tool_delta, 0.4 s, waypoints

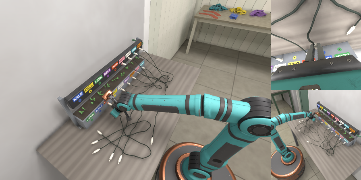R -157 769 524, -43 87 26, -52 0 -85, 11. Camera 833, -1 72 69, 100 2 0

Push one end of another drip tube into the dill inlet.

R476373517501478500489
